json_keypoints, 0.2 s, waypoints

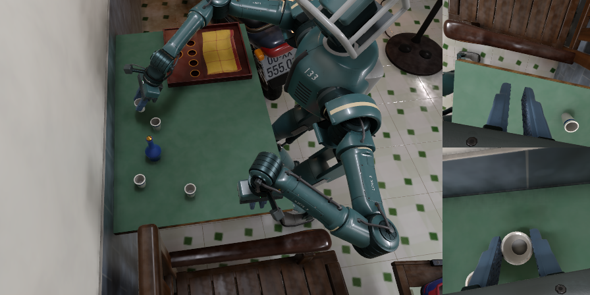R 663 -87 80, 52 6 -85, 14 -99 2, 36. L 331 382 170, 0 1 -100, 100 0 0, 16. Base. Camera 487 718 1067, -8 -51 -86, -99 14 1
{"right": {"points": [600.4, -94.8, 182.3, 659.3, -59.8, 79.9, 667.3, -114.8, 80.8]}, "left": {"points": [331.5, 380.7, 290.4, 349.4, 381.8, 170.4, 313.5, 381.6, 170.4]}, "base": [0.0, 0.0, 0.000]}

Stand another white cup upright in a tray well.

{"right": {"points": [574.2, -138.5, 188.2, 635.4, -123.2, 85.6, 637.5, -143.1, 85.9]}, "left": {"points": [331.4, 380.5, 290.5, 349.3, 381.6, 170.5, 313.4, 381.5, 170.5]}, "base": [0.0, -0.1, 0.000]}
